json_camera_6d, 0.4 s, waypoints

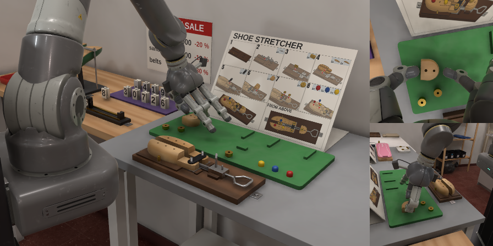R 28 -26 1355, 27 80 54, 60 30 -74, 50, tips 0 -38 160, 30 125 157, 0 36 162, -30 124 157. Camera 547, 1 -92 -39
{"arm": {"position": [0.028, -0.026, 1.355], "rotation": [0.749, -0.528, 0.401, 0.604, 0.296, -0.740], "gripper": 0.050, "thumb": [0.000, -0.038, 0.160], "index": [0.030, 0.125, 0.157], "middle": [0.000, 0.036, 0.162], "ring": [-0.030, 0.124, 0.157]}}

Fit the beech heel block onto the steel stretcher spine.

{"arm": {"position": [0.029, -0.003, 1.366], "rotation": [0.743, -0.535, 0.403, 0.608, 0.288, -0.740], "gripper": 0.045, "thumb": [0.000, -0.033, 0.158], "index": [0.030, 0.125, 0.157], "middle": [0.000, 0.031, 0.160], "ring": [-0.030, 0.125, 0.157]}}
